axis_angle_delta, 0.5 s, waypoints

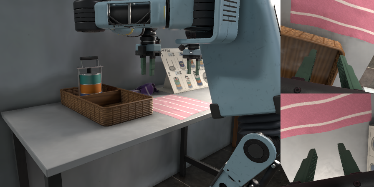R 357 -166 147, 0 -2 -100, 100 4 0, 40. L 354 167 175, 0 1 -100, -100 -4 0, 40. Base. Camera -376 832 304, 74 -63 -22, -65 -76 0

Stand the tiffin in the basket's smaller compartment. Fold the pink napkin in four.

right position: -1.4 1.7 -9.1; rotation: 0.11 0.02 -0.99 0.5
left position: -1.8 -3.4 -12.1; rotation: -0.47 -0.33 -0.82 0.7
base: 0.0 0.0 0.0
